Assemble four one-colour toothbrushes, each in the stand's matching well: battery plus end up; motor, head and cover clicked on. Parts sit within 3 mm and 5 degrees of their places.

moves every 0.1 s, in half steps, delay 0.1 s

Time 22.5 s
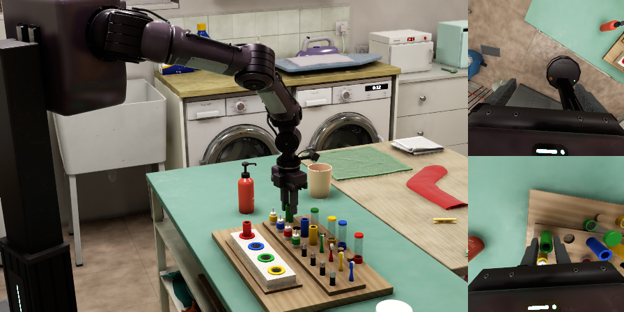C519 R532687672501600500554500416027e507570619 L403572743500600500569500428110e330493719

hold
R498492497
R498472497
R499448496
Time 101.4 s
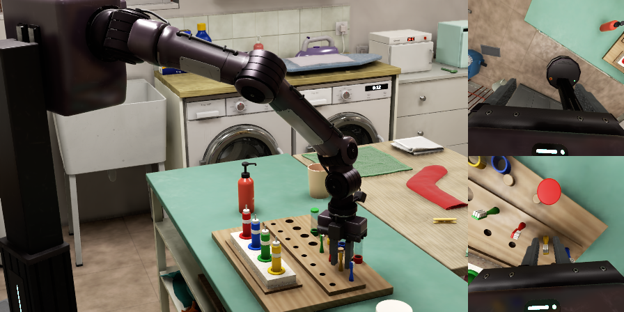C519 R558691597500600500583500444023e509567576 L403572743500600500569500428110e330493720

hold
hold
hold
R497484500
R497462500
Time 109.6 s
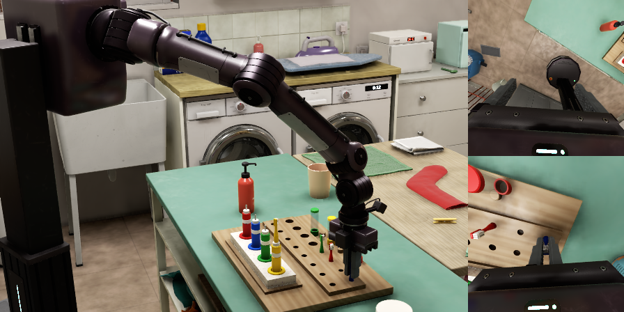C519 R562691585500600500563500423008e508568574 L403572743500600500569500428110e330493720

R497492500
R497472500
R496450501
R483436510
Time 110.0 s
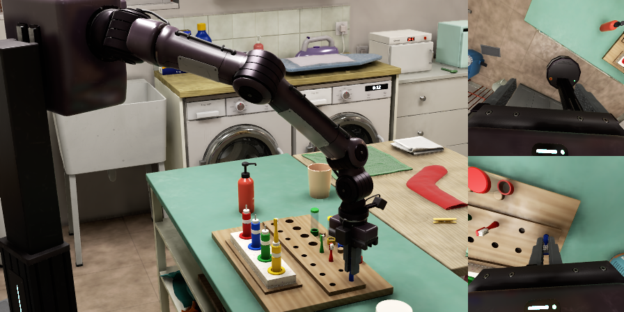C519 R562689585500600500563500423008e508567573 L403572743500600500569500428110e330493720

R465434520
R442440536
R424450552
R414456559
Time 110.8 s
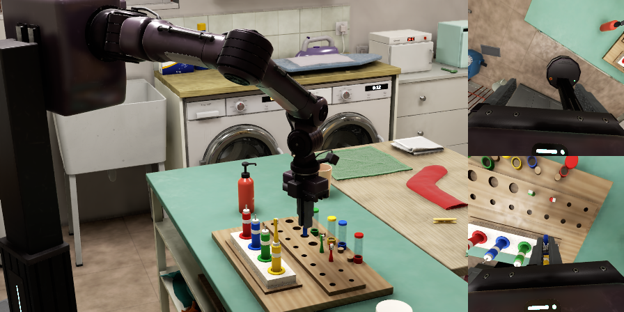C519 R534665605501600500563500423008e501553554 L403572743500600500569500428110e330493720

R411466561e510492510
R411468561
R419474558
R433488543
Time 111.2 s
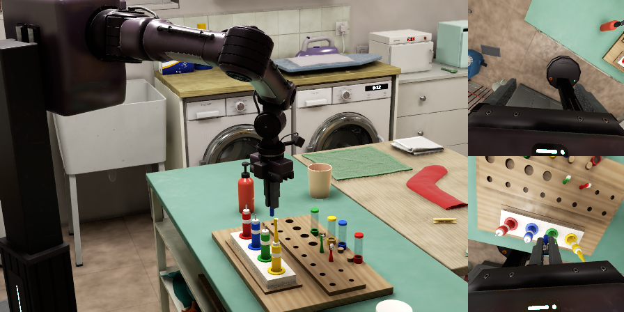C519 R514658618501600500563500423008e501551554 L403572743500600500569500428110e330493720

R455500530
R478502513
R492500503
hold
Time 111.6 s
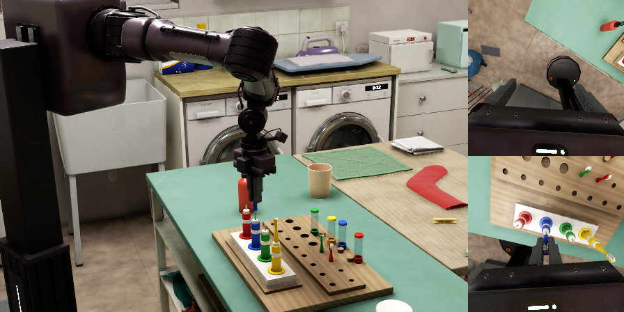C519 R506658624500600500563500423008e504553558 L403572743500600500569500428110e330493720

hold
R499506498
R499512498
R499516498
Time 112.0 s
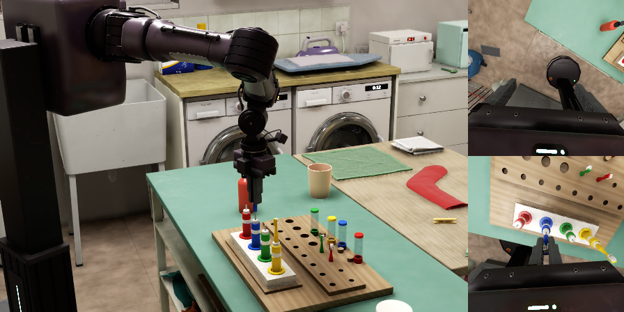C519 R506659623500600500563500423008e504553559 L403572743500600500569500428110e330493720

R499514498
R499508498
hold
hold
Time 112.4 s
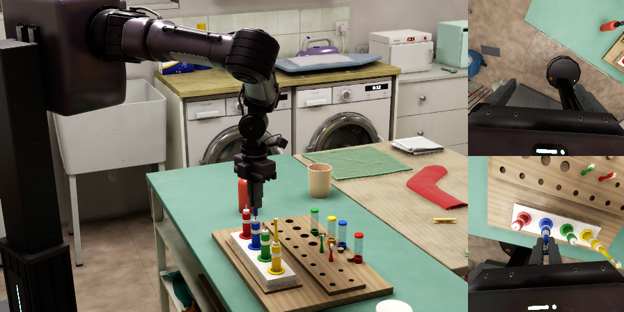C519 R507661623500600500563500423008e504554560 L403572743500600500569500428110e330493720

R497506500
R497514500
R498518497
R499520496
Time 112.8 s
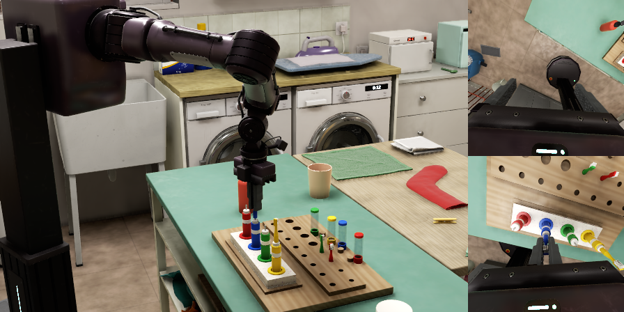C519 R506663623500600500563500423008e505554560 L403572743500600500569500428110e330493720

R499518496
R498514494
R498516494
hold
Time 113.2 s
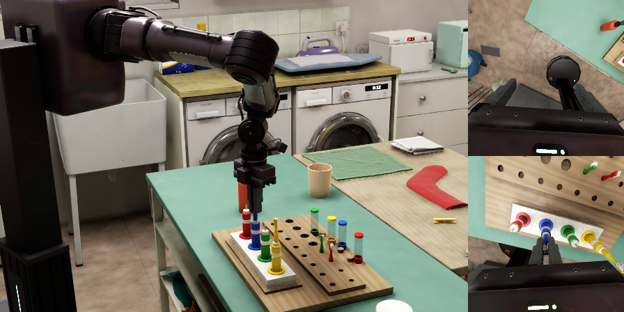C519 R506664623500600500563500423008e505555561 L402572743500600500569500428110e330493720

hold
R498508494
R498500494500500500516
hold
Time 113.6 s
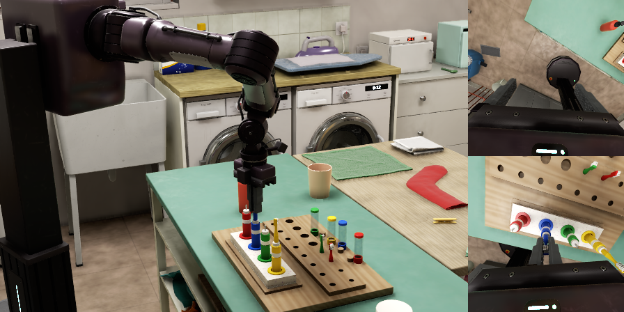C519 R506664623500600500563500423008e505555560 L402572743500600500569500428110e330493720

R498500497
hold
hold
hold
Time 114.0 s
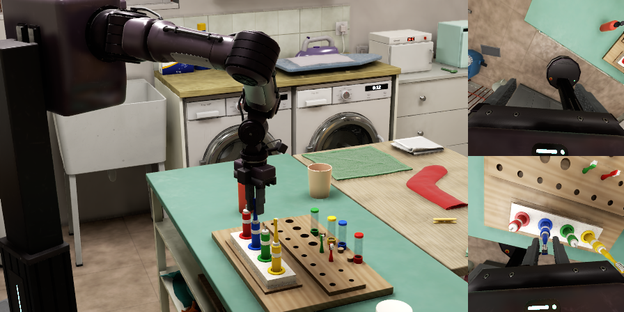C519 R506664623500600500563500423024e504555560 L403572743500600500569500428110e330493719

R499494498
R499478498500502500500
R500458500500504500500
R502432499500506500500
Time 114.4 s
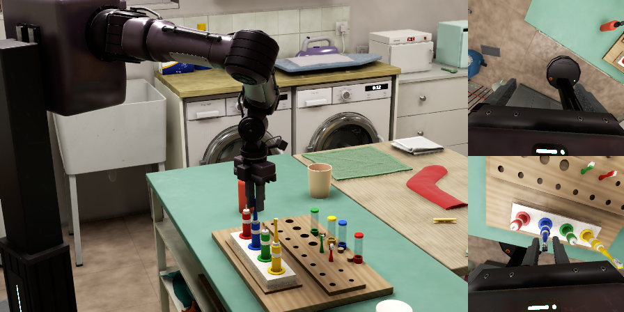C519 R506661623500600500563500422024e504554559 L403572743500600500569500428110e330493720

R510418500500510500500
R530434498500512500500
R552464497498514501500
R572504498498514501500
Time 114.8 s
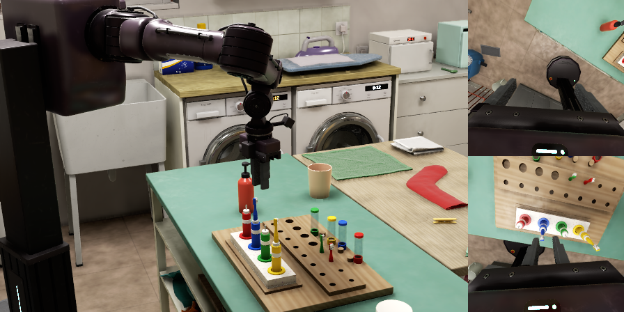C519 R510647623500600501557500418024e501550555 L402572743500600500569500428110e330493720

R582534498500514500500
R579552497500514500500
R574560496499514498500e524510544
R566564497500514497500
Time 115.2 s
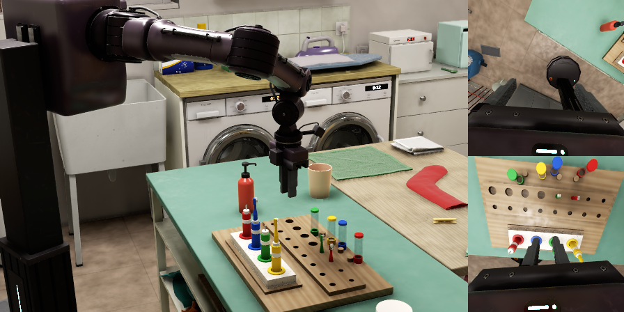C519 R529655623499600500547500412024e505552560 L403572743500600500569500428110e330493720

R565564498500514497500
R561570496500512500500
R556570499502512499500
R540558498500512497500
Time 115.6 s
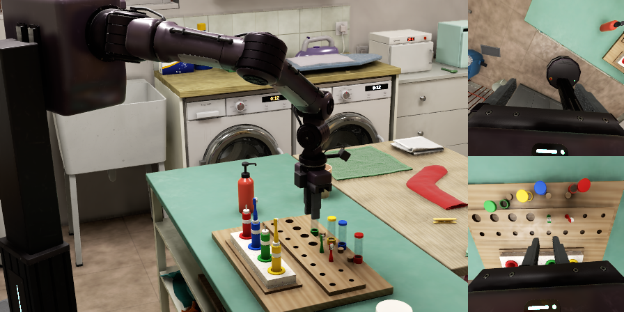C519 R543668622499600500539500408024e509557571 L403572743500600500569500428110e330493720

R522542499500510497500
R507520500
R499504498
R496498498500500500500
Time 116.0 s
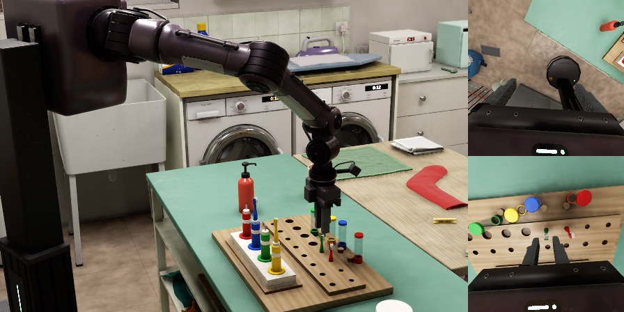C519 R549679622500600500532500405024e510562578 L403572743500600500569500428110e330493720

hold
hold
R498512501
R498526501
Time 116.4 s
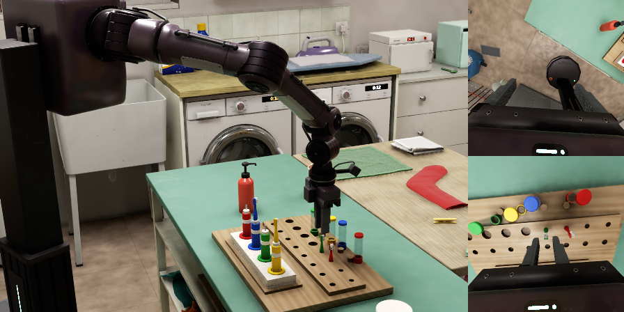C519 R549679622500600500532500405024e510562578 L403572743500600500569500428110e330493720

R497544500
R497554500e501528536
R497540500
R500520500
